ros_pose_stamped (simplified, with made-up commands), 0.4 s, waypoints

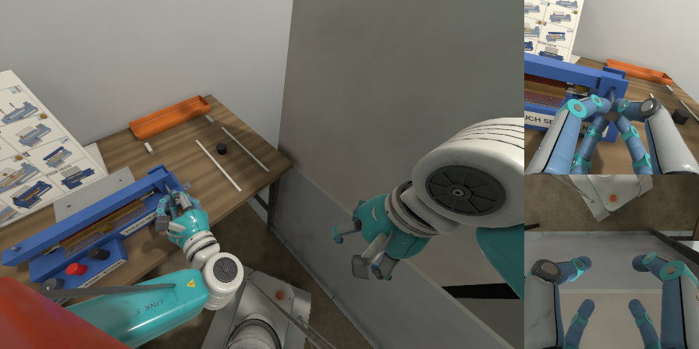R 282 -116 129, 0 -1 -100, 97 25 0, 61, tips 0 -37 123, 38 0 123, 0 37 123, -37 0 123. L 250 285 89, 51 86 -6, 47 -22 86, 9, tips 0 11 122, 11 0 122, 0 -12 123, -12 0 122. Base. Head 20 55. Camera 143 25 456, 54 20 -82, 34 -94 0
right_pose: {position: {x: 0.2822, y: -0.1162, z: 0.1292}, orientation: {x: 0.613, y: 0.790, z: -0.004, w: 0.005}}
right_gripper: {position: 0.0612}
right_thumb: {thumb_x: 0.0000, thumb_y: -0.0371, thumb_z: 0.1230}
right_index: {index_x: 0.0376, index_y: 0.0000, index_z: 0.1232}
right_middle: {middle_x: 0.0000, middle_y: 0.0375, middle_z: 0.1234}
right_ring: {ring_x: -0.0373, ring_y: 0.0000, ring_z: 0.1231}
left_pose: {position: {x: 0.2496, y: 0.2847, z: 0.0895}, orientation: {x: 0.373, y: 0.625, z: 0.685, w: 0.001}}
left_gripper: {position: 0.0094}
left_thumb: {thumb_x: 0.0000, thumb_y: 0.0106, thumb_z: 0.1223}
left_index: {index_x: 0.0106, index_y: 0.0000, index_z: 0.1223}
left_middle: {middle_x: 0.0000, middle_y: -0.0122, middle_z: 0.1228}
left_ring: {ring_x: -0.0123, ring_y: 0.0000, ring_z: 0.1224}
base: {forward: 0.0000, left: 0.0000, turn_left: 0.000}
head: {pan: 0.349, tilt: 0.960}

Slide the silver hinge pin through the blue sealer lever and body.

right_pose: {position: {x: 0.2822, y: -0.1161, z: 0.1294}, orientation: {x: 0.613, y: 0.790, z: -0.004, w: 0.005}}
right_gripper: {position: 0.0614}
right_index: {index_x: 0.0382, index_y: 0.0000, index_z: 0.1231}
right_middle: {middle_x: 0.0000, middle_y: 0.0383, middle_z: 0.1233}
right_ring: {ring_x: -0.0371, ring_y: 0.0000, ring_z: 0.1226}
left_pose: {position: {x: 0.2539, y: 0.2931, z: 0.0898}, orientation: {x: 0.373, y: 0.625, z: 0.685, w: 0.001}}
left_gripper: {position: 0.0000}
left_thumb: {thumb_x: -0.0010, thumb_y: -0.0062, thumb_z: 0.1122}
left_index: {index_x: -0.0124, index_y: 0.0020, index_z: 0.1063}
left_middle: {middle_x: -0.0030, middle_y: 0.0119, middle_z: 0.1077}
left_ring: {ring_x: 0.0116, ring_y: 0.0020, ring_z: 0.1063}
base: {forward: 0.0002, left: 0.0000, turn_left: 0.000}
